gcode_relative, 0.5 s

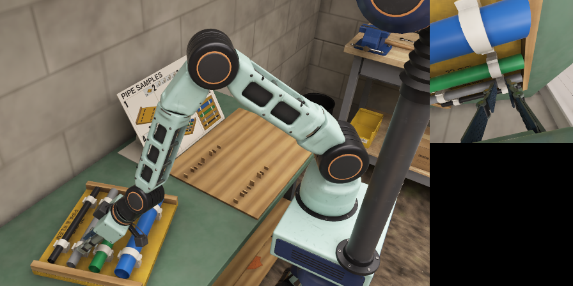R 548 311 75, 61 19 -77, -30 95 0, 27. Base. Camera -70 749 943, 38 -69 -61, -87 -50 2

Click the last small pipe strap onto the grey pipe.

G91 G1 X0.6 Y-6.3 Z72.1 A-0.7 B2.2 C0.1 S26.6
